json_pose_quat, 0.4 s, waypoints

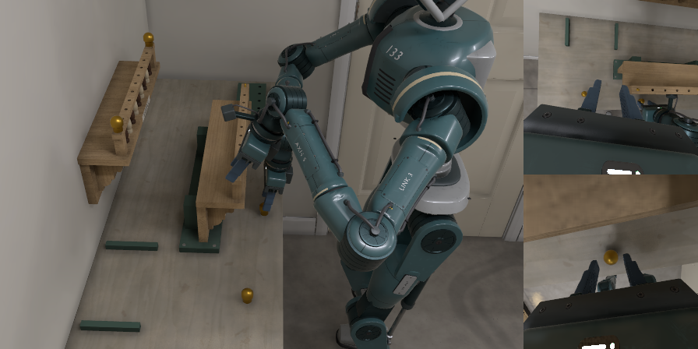R 380 31 50, 18 1 -98, 5 -100 0, 44. L 449 228 313, 48 -8 -87, -17 -99 0, 34. Base. Camera 376 1169 1094, 1 -77 -64, -100 -3 2
{"right": {"position": [0.380, 0.031, 0.050], "rotation": [0.002, -0.996, -0.022, -0.091], "gripper": 0.044}, "left": {"position": [0.449, 0.228, 0.313], "rotation": [0.021, 0.964, -0.082, 0.252], "gripper": 0.034}, "base": [0.000, 0.000, 0.000]}

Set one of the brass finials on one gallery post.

{"right": {"position": [0.386, 0.032, 0.016], "rotation": [0.002, -0.995, -0.031, -0.091]}}
